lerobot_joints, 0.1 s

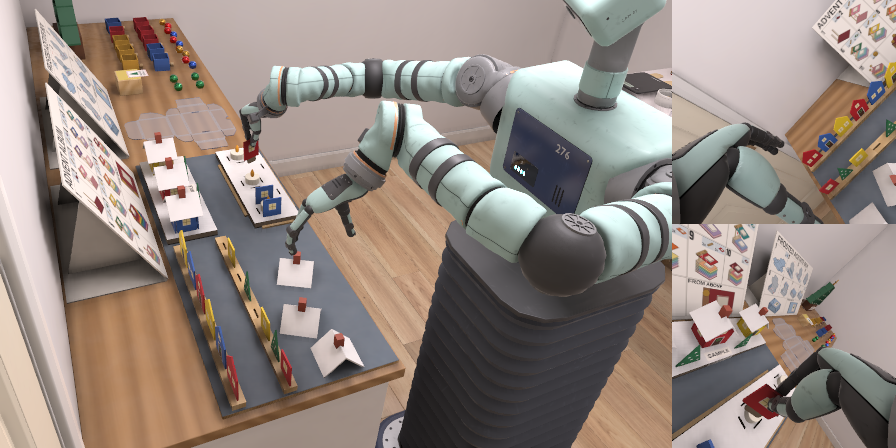R joints 27 69 -15 105 85 -138 144, 448 -500 175, 2 -5 -100, 27 -96 6, 0, tips 12 33 104, 14 44 106, 6 37 54. L joints 96 36 -70 100 97 -108 118, 497 -4 283, 0 0 -100, -100 0 0, 81, tips 13 10 103, 18 -89 104, 3 -90 105. Torso joints 318. Base. Camera 813 634 849, -37 -70 -60, -91 41 8
{"right_j1.pos": 27.1, "right_j2.pos": 68.8, "right_j3.pos": -14.7, "right_j4.pos": 105.4, "right_j5.pos": 85.5, "right_j6.pos": -138.1, "right_j7.pos": 143.8, "right_grip.pos": 0, "right_thumb_x.pos": 12.3, "right_thumb_y.pos": 33.1, "right_thumb_z.pos": 104.5, "right_index_x.pos": 13.8, "right_index_y.pos": 44.0, "right_index_z.pos": 105.7, "right_middle_x.pos": 5.6, "right_middle_y.pos": 37.3, "right_middle_z.pos": 54.2, "left_j1.pos": 96.5, "left_j2.pos": 36.4, "left_j3.pos": -70.3, "left_j4.pos": 100.5, "left_j5.pos": 96.8, "left_j6.pos": -107.8, "left_j7.pos": 118.4, "left_grip.pos": 100, "left_thumb_x.pos": 12.7, "left_thumb_y.pos": 10.3, "left_thumb_z.pos": 103.3, "left_index_x.pos": 17.8, "left_index_y.pos": -89.0, "left_index_z.pos": 104.3, "left_middle_x.pos": 3.4, "left_middle_y.pos": -89.5, "left_middle_z.pos": 105.3, "t1.pos": 317.9, "forward.pos": 0.0, "left.pos": 0.0, "turn_left.pos": 0.0}

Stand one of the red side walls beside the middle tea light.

{"right_j1.pos": 26.1, "right_j2.pos": 69.5, "right_j3.pos": -14.9, "right_j4.pos": 99.1, "right_j5.pos": 84.5, "right_j6.pos": -137.7, "right_j7.pos": 147.6, "right_grip.pos": 0, "right_thumb_x.pos": 12.7, "right_thumb_y.pos": 41.8, "right_thumb_z.pos": 101.9, "right_index_x.pos": 15.0, "right_index_y.pos": 35.5, "right_index_z.pos": 102.8, "right_middle_x.pos": 5.6, "right_middle_y.pos": 37.3, "right_middle_z.pos": 54.0, "left_j1.pos": 96.5, "left_j2.pos": 36.4, "left_j3.pos": -70.3, "left_j4.pos": 100.4, "left_j5.pos": 96.8, "left_j6.pos": -107.8, "left_j7.pos": 118.3, "left_grip.pos": 100, "left_thumb_x.pos": 12.7, "left_thumb_y.pos": 10.3, "left_thumb_z.pos": 103.3, "left_index_x.pos": 17.8, "left_index_y.pos": -89.0, "left_index_z.pos": 104.3, "left_middle_x.pos": 3.4, "left_middle_y.pos": -89.5, "left_middle_z.pos": 105.3, "t1.pos": 317.8, "forward.pos": 0.1, "left.pos": 0.0, "turn_left.pos": 0.0}
